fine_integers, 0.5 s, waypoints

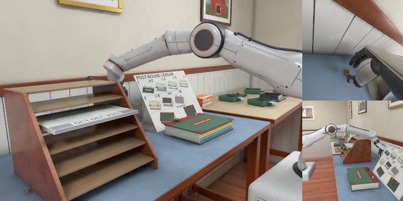R 900 95 62, 1 0 -100, 86 -50 0, 40, tips 21 36 176, 33 97 178, 9 97 178, -14 57 94, -30 56 85. Base. Camera -50 674 351, 74 -65 -18, -66 -75 -2
90016,9467,6223,27207,15651,73,4009,2110,3585,17650,3338,9714,17811,880,9733,17757,-1404,5734,9421,-3044,5573,8483,0,0,0

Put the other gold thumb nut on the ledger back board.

89816,9435,2035,27216,15642,78,4036,2094,3557,17704,3335,9709,17813,879,9753,17764,-1406,5733,9425,-3015,5577,8495,18,3,1
